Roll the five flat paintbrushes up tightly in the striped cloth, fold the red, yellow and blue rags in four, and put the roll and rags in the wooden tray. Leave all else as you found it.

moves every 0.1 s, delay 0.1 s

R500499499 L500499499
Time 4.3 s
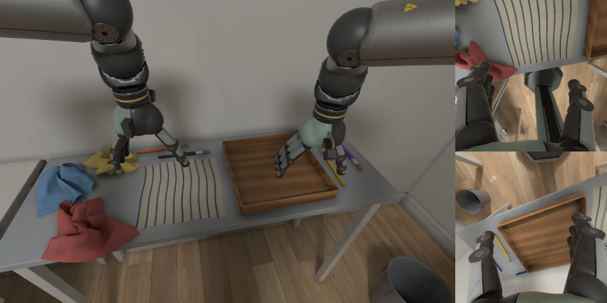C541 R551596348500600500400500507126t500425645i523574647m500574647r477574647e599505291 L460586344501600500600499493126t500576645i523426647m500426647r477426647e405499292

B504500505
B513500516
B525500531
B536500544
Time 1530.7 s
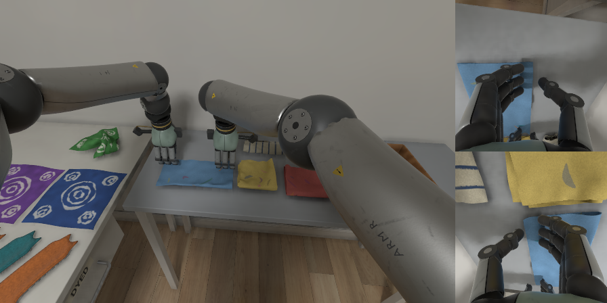C541 R500630391501599514492514401024t500479645i523520646m500520646r477520647e532544310 L453630396501599514507486599024t500522645i523480647m500480647r477480647e422537320

R502479501 L501479502
R503476499 L501476501
R502476498 L501476499
R501477496 L501477497
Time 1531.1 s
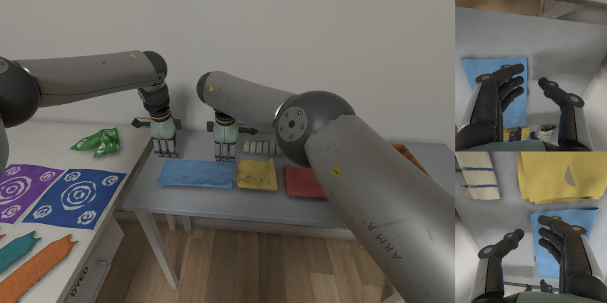C541 R500623393501599515493515401024t500479645i523520646m500520646r477520647e531541309 L453623397501599515507485599024t500522645i523480647m500480647r477480647e423534319

R501478495 L501479496
R501486496 L500486496
hold
hold
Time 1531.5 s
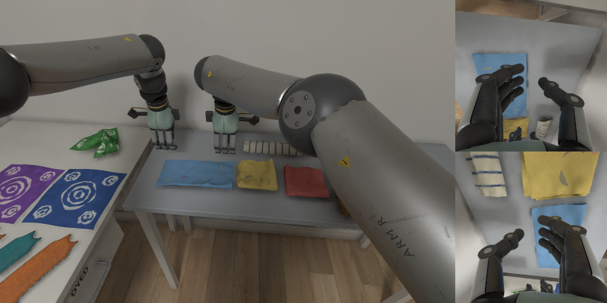C541 R499615392501599515493515401024t500479645i523520646m500520646r477520647e531536308 L453615396501599515507485599024t500522645i523480647m500480647r477480647e422529318

L501499500
R502499497
L501498498
hold
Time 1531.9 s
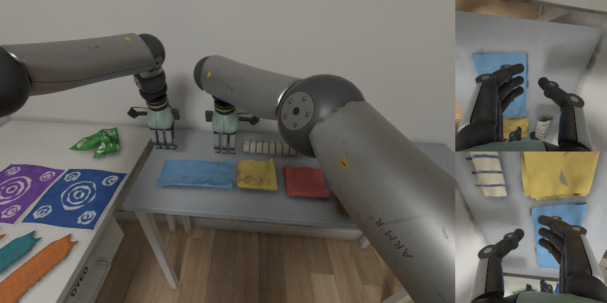C541 R499615392501599515493515401024t500479645i523520646m500520646r477520647e531536308 L453615397501599515507485599024t500522645i523480647m500480647r477480647e423529318

Lt500502500i500499500m500498500r500498500
R503499497 L501499498500502501500t500505500i500495500m500495500r500495500
R505499495 L502500497500504501500t500508500i500492500m500492500r500491500
R509497494501500501500 L505500495500507501500t500511500i500489500m500490500r500489500
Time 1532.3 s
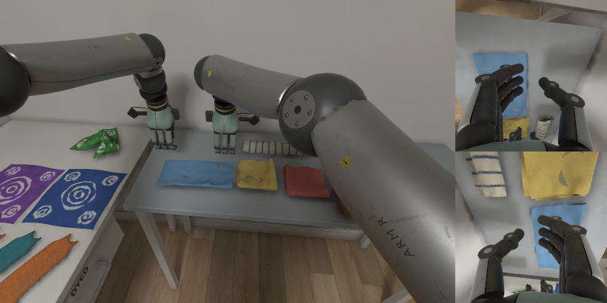C541 R500615392501599515493515401024t500479645i523520646m500520646r477520647e532536308 L453614396501599515508485599027t500523645i523478647m500478647r477479647e423529318

R512496491 L506500494499511501500t500512500i500489500m500489500r500488500
R515495489 L508501494499514501500t500512500i500488500m500488500r500489500
R515495489500500501500e525493504 L509502493499515502500t500512500i500488500m500488500r500489500
R515495489501500502500e527497506 L508502492499516502500t500513500i500488500m500488500r500488500
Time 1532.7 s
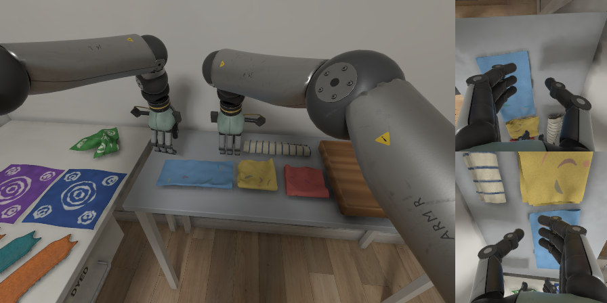C541 R504614389501599516492516402024t500479645i523520646m500520646r477520647e540529309 L456615395502599514523486596051t500535645i523466647m500466647r477466647e423529318

R517495489 L509501493499517501500t500513500i500488500m500488500r500488500
R516495489 L509501493498516501500t500513500i500489500m500488500r500488500
R515494489500500501500 L508501492498515502500t500513500i500489500m500488500r500488500e510496501
R515494489 L508501492499516502500t500513500i500489500m500489500r500488500
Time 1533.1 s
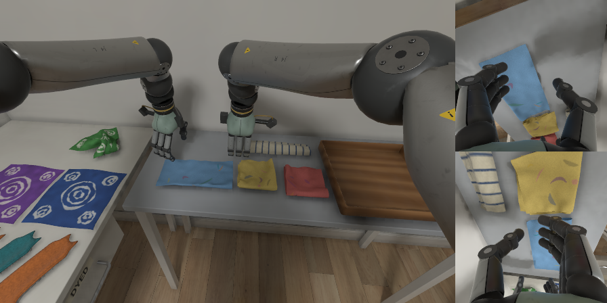C541 R510612386499599517492517402024t500479645i523520646m500520646r477520647e553525310 L459616392503599511547489588080t500549645i523451647m500451647r477451647e424527318

R516495489501500501500 L509501493499516502500t500513500i500488500m500489500r500489500
R516495489 L509501493499516501500t500513499i500489499m500490499r500490499
R516495489500500501500 L509501493499516501500t500509499
R515495489500500502500 L508501492499516502500t500504500i500497500e507506504
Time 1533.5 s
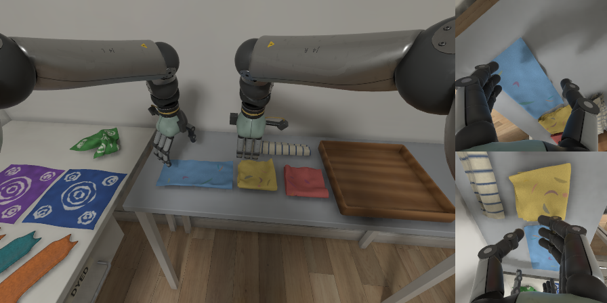C541 R517610382498598518492518402024t500479645i523520646m500520646r477520647e564521309 L463617390503600509567491574108t500564645i523437647m500438647r477437647e427525318

R515495489 L509502492498516502500t500501500i500499500
R515496489501500501500 L509502493498516501500m500499500
R514496487501500500500 L508501493499516501500
R513496486502500500500 L508501492499516502500
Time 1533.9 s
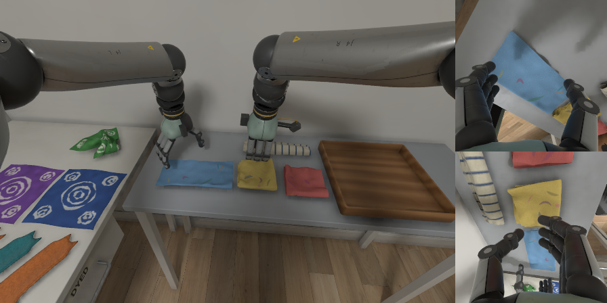C541 R523609378496598519491518402024t500479645i523520646m500520646r477520647e574518307 L466618387503600506583495556115t500567645i523434647m500434646r477434646e429526319

R512496486 L508501492499516502500
R513497486501500500500 L509501493499516502500
R513498486502500499500 L509501493498516501500
R512497485 L508502493498516501500e509505503
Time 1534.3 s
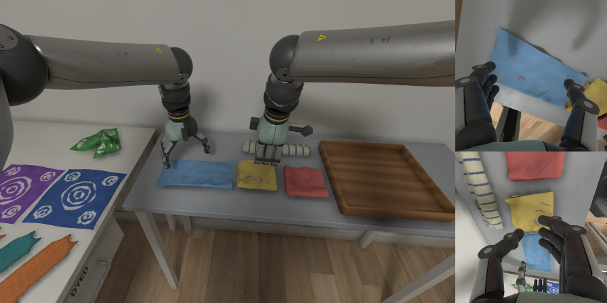C541 R529607372496598521491520403024t500479645i523520646m500520646r477520647e583516305 L470619384501600504594498534116t500568645i523434647m500434646r477434646e432525319

R512496486501500500500 L508501493499516502500e508506503
R512497486501500500500 L507502493499516502500
R513498486502500500500 L507504494499516501500
R512497486502500500500 L506508494499513501500
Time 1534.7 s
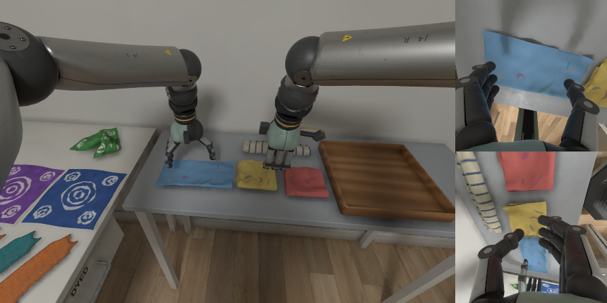C541 R534606367496597523491523403024t500479645i523520646m500520646r477520647e591514301 L473620382499600502600500510116t500568645i523434647m500434646r477434646e434525319

R512496486 L506514494499510501500
R510497487501500500500 L504519496
R509498489 L501521498500502500500e501521507
R506498492501500500500 L499517499
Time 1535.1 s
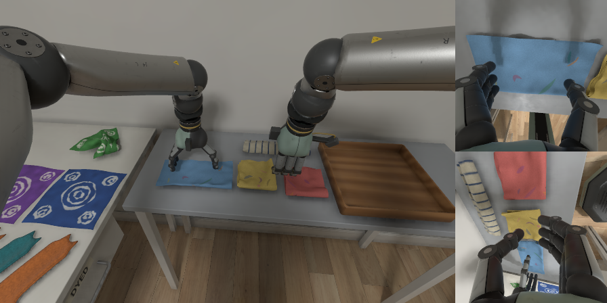C541 R539605361496597526491525404024t500479645i523520646m500520646r477520647e598513297 L476626380498600500600502495116t500568645i523434647m500434646r477434646e437527321

R503498495 L499510499
R501499497 L500503499
R501499498 L500500499
hold
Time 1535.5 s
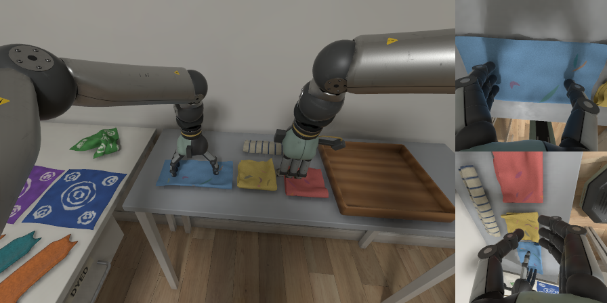C541 R541605359496596527491526404024t500479645i523520646m500520646r477520647e601513295 L476632380499600501600502494116t500568645i523434647m500434646r477434646e436532322

hold
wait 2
R499499499
R498499500 L499499499
hold
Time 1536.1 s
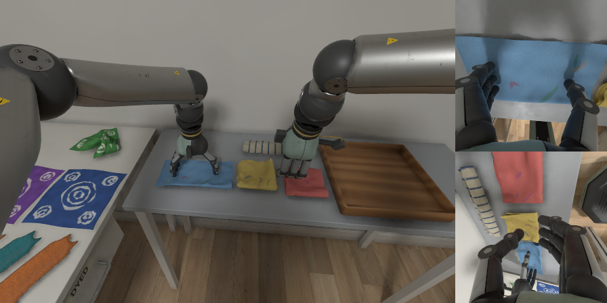C541 R541605359496596526491526404024t500479645i523520646m500520646r477520647e601513296 L476632380498600501600502494116t500568645i523434647m500434646r477434646e436532322

hold
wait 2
L500500499
L500501499
L499501498
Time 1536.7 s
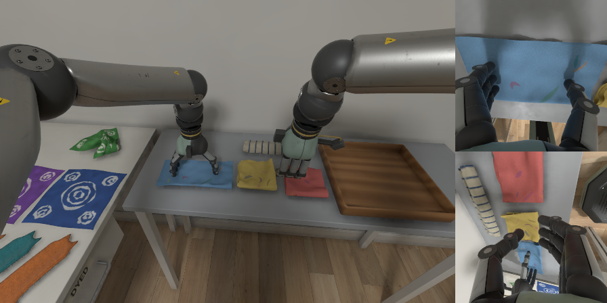C541 R541605360496596526491526404024t500479645i523520646m500520646r477520647e601513296 L475632380499600501600501494116t500568645i523434647m500434646r477434646e436532322

L499501498
L500501499
L500501499
L500501499
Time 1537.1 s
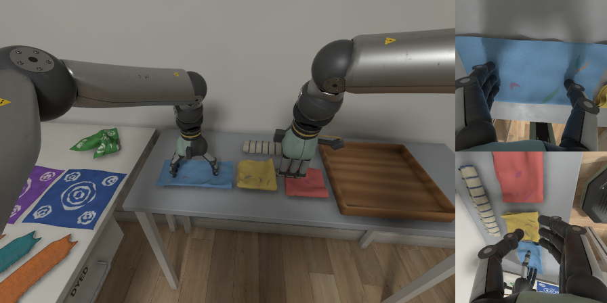C541 R541605360496596526491526404024t500479645i523520646m500520646r477520647e601513296 L475633380499600501600502494116t500568645i523434647m500434646r477434646e436533322

L500501499
L500501499
hold
hold
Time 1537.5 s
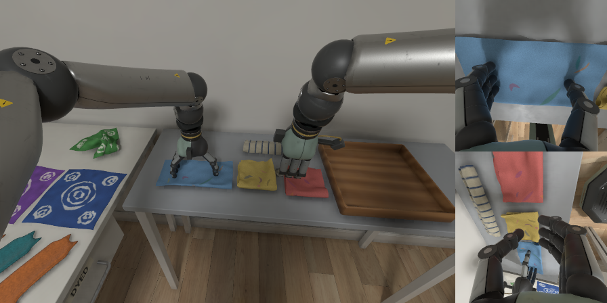C541 R541605360496596526491526404024t500479645i523520646m500520646r477520647e601513296 L475633380499600501600501494116t500568645i523434647m500434646r477434646e436533322

hold
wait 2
L499500498500499501500
L498501498500497501500
L497501497500494500500
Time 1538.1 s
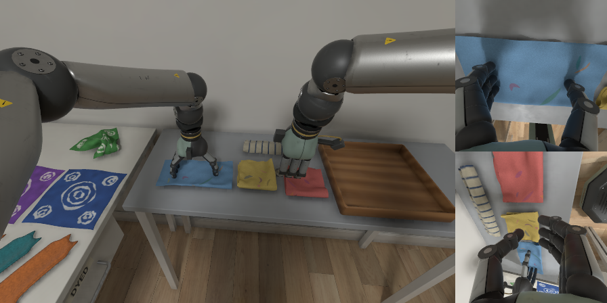C541 R541605360496596526491526404024t500479645i523520646m500520646r477520647e601513296 L475633380499600500600501495117t500568645i523434647m500434646r477434646e435533322

L495500496500489500500
L494500495500486501500t500499500
L494501495500485501500
L494501495501485501500t500498500
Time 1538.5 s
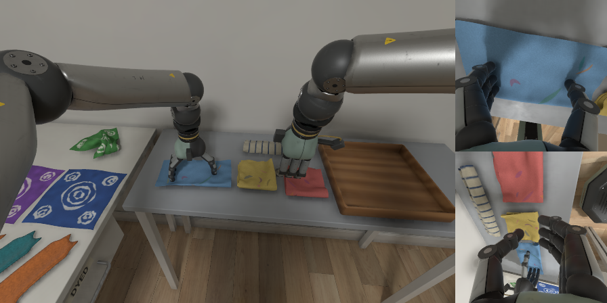C541 R541605360496596526491526404024t500479645i523520646m500520646r477520647e601513296 L474633379499600500599501512117t500569645i523434647m500434646r477434646e433534322

L494500495500485501500
L494500495500485500500
L496501495500485500500
L496501495500485501500t500498501
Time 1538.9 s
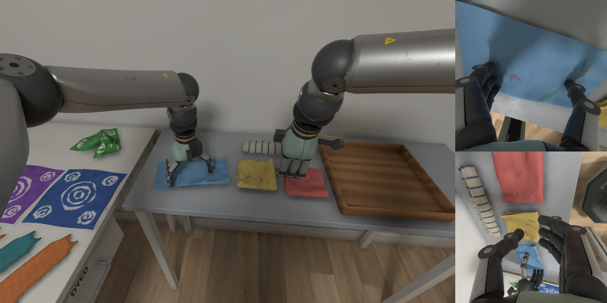C541 R541605360496596526491526404024t500479645i523520646m500520646r477520647e600513296 L471633377499600500594501534117t500568644i523434647m500434646r477434646e429535322

L497501495500485501500
L498501495500485501500
L498501494500486501500t500497501
L498501494500485501500
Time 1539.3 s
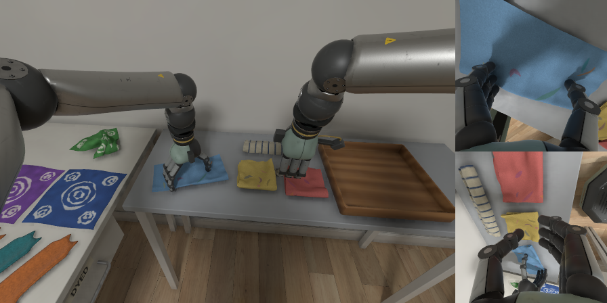C541 R541605360496596526491526404024t500479645i523520646m500520646r477520647e601513296 L471634375499600500584501554117t500569644i523434647m500434646r477434646e427536322

L499501494499485501500
L501501495499486500500
L501501495500485500500
L501501494500485501500t500497501
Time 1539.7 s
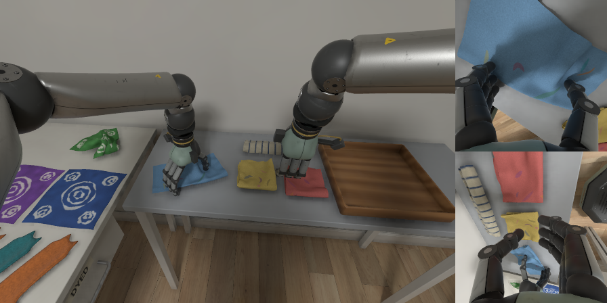C541 R541605360496596526491526404024t500479645i523520646m500520646r477520647e601513296 L471634374500600500571500571116t500568645i523434647m500434646r477434646e425538321

L503501493499485501500
L504501494499485501500
L505501494499485501500
L506501494499485501500
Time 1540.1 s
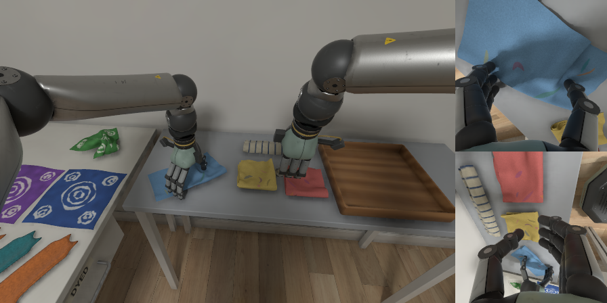C541 R541605360496596526491526404024t500479645i523520646m500520646r477520647e600513296 L472633372499600500553501585116t500568645i523434647m500434646r477434646e424539322

L506501493500485500500t500497501
L507501493500485500500
L507501493499485500500
L508501493499486501500
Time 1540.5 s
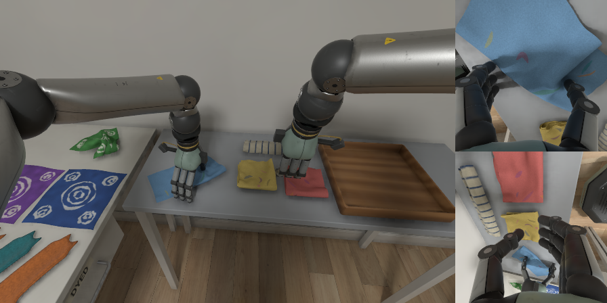C541 R541605360496596526491526404024t500479645i523520646m500520646r477520647e601513296 L475634369499600500532500595116t500567645i523434647m500434646r477434646e424541322

L509501493499486501500
L510501493499485500500
L510501493499485500500
L508501494499487500500t500498501
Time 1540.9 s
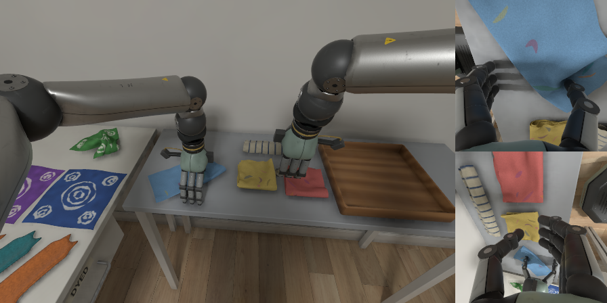C541 R541605360496596526491526404024t500479645i523520646m500520646r477520647e600513296 L479634367499600500511500599116t500567645i523434647m500434646r477434646e425542322

L506501495499491500500
L504501496499494500500
hold
hold
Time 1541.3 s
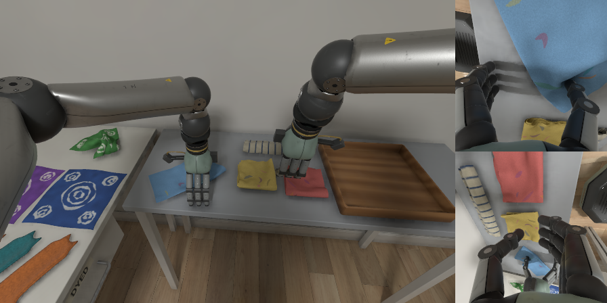C541 R541605360496596526491526404024t500479645i523520646m500520646r477520647e600513296 L481634366499600500498500600117t500568645i523434647m500434646r477434646e426543323

hold
L500498498
L500494498t500496501e506492500
L500487499t500497501e505483498
L500480500500501500500t500499500e505479497
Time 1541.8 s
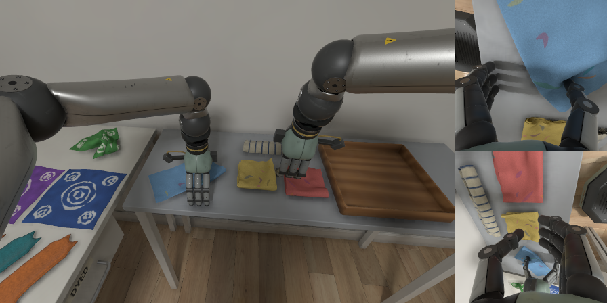C541 R541605360496596526491526404024t500479645i523520646m500520646r477520647e601513296 L481633366499600499498501600115t500567645i523434647m500434646r477434646e427542322

L497480501500505500500t500502499e504478496
L495485502499509500500e506480496
L493491504499513500500e506482496
L492495505499516500500
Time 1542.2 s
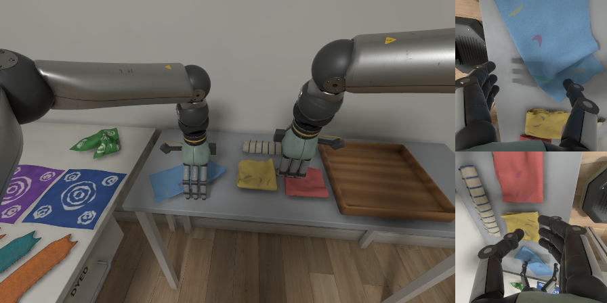C541 R541605360496596526491526404024t500479645i523520646m500520646r477520647e601513296 L480625367499600498505502600115t500567645i523434647m500434646r477434646e428532321

L491497505500517500500
L492498505500516500500
L492497506500516500500
L492497506499517500500
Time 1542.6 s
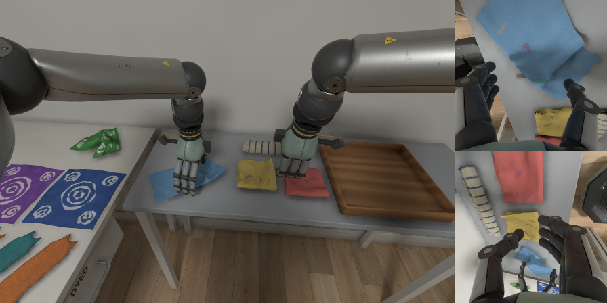C541 R541605360496596526491526404024t500479645i523520646m500520646r477520647e601513296 L477624369499600498529502596116t500567645i523434647m500434646r477434646e428528320

L492497505499517500500
L492497505500517500500
L491497504500516500500
L491497505500516500500
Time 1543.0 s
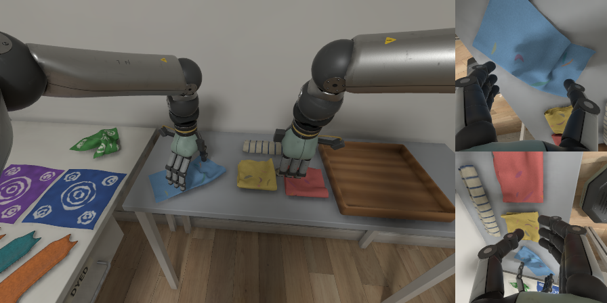C541 R541605360496596526491526404024t500479645i523520646m500520646r477520647e600513296 L473623372498600497553503585116t500568645i523434647m500434646r477434646e429527319

L492497505500516500500
L493498505499516500500
L493498504499515500500
L493498504500513500500
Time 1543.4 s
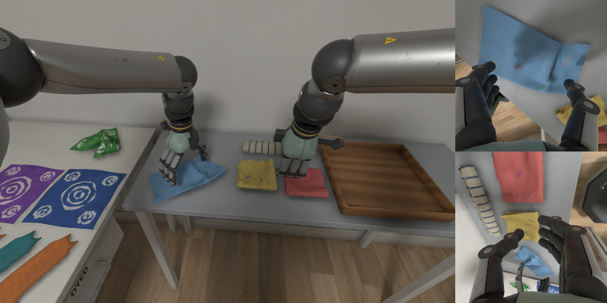C541 R541605360496596526491526404024t500479645i523520646m500520646r477520647e601513296 L470622374498600497572503570116t500568645i523434647m500434646r477434646e429525319

L495498502500509500500
L497498501500505500500
hold
hold
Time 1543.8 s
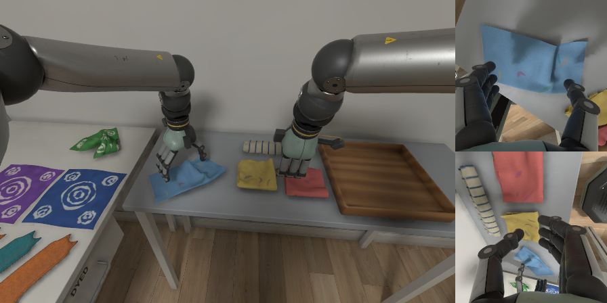C541 R541605360496596526491526404024t500479645i523520646m500520646r477520647e601513296 L468622376498600497581503558116t500568645i523434647m500434646r477434646e430524318

hold
L501502499t500498500i500501500m500502500r500501500
L502505500501501499500t500494502i500503501m500504501r500504501
L504510502501502499500t500498500i500501500m500502500r500501500
L506514504501502499500t500494501i500503501m500503501r500504501
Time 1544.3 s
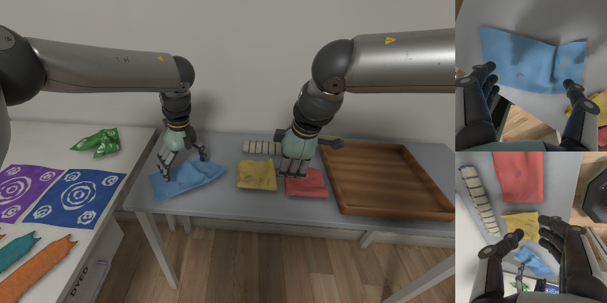C541 R541605360496596526491526404024t500479645i523520646m500520646r477520647e601513296 L468623376498600498582503558113t500566645i523435647m500435646r477435647e430525319

L507516504502502499500t500501499i500501500m500499500r500499500
L506515504502503499500m500499500r500499500e502518506
L505511503e501517505
L502506501501501499500e500511503
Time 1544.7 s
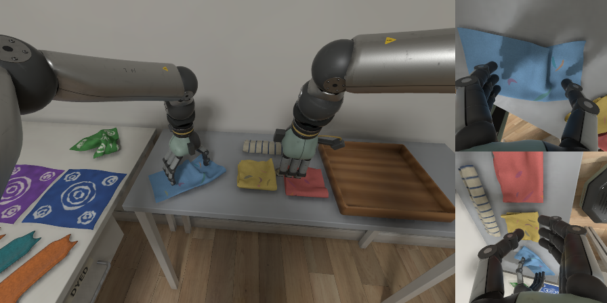C541 R541605360496596526491526404024t500479645i523520646m500520646r477520647e600513296 L471630379499600500584501554110t500564645i523437647m500436647r477436647e431530321

L501502500t500501500i500499500
L500500499
hold
hold
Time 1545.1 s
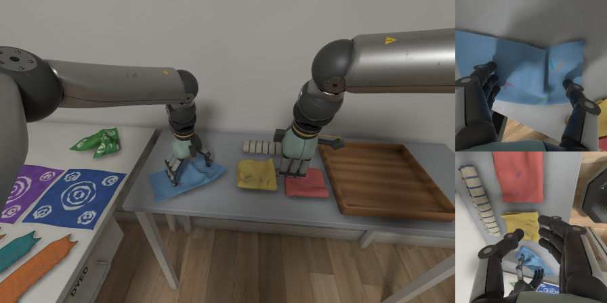C541 R541605360496596526491526404024t500479645i523520646m500520646r477520647e601513296 L472632379500600500584500554112t500566645i523436647m500436647r477436647e430533321

L500500499
L500501499
L500502499
L500502499
hold
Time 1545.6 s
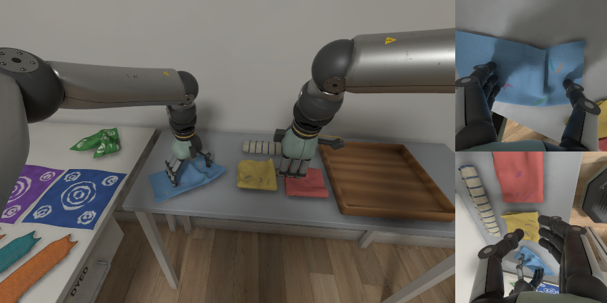C541 R541605360496596526491526404024t500479645i523520646m500520646r477520647e601513296 L472633379500600500584500554112t500566645i523436647m500436647r477436647e431533321

L500501499
L500502499
L499502498
L499502498
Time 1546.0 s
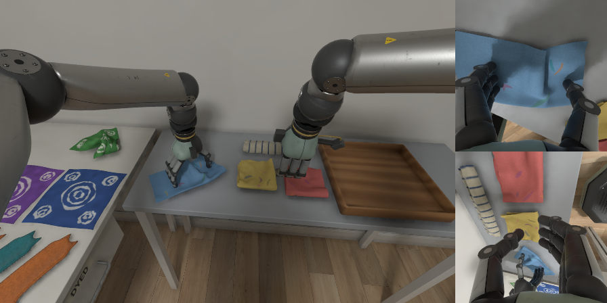C541 R541605360496596526491526404024t500479645i523520646m500520646r477520647e601513296 L472633379500600500584500554112t500566645i523436647m500436647r477436647e431534322

Lr500501500
Li500501499
hold
Lm500501500
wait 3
L500502499500500500500
hold
Lt500499500
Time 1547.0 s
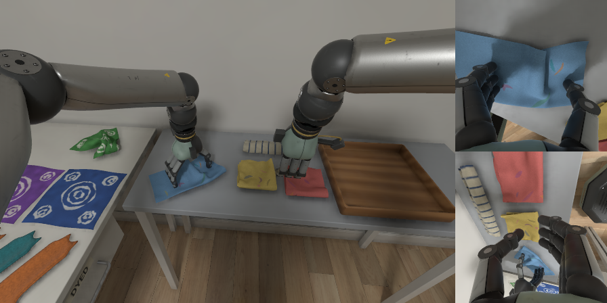C541 R541605360496596526491526404024t500479645i523520646m500520646r477520647e601513296 L472633380500600500584500554112t500566645i523437646m500436646r477436646e431534322

hold
Lr500502500
hold
L499501498t500499501i500500501
Lr500502501
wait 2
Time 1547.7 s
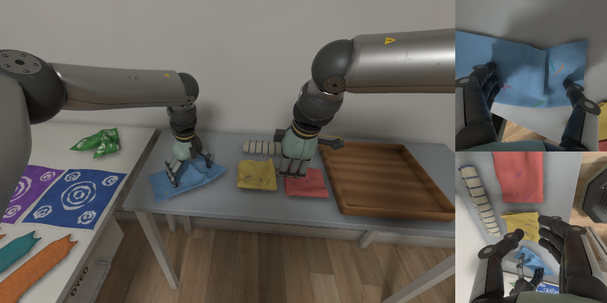C541 R541605360496596526491526404024t500479645i523520646m500520646r477520647e601513296 L472633380500600500584500554112t500566645i523436647m500436646r477436646e431534322

Lt500502501i500496500m500497501r500498501
Lt500507500i500491499m500493500r500493500
Lt500508500i500491499m500492500r500492500
Lt500507499i500495500m500494500r500494500
Li500500501m500496500r500497500
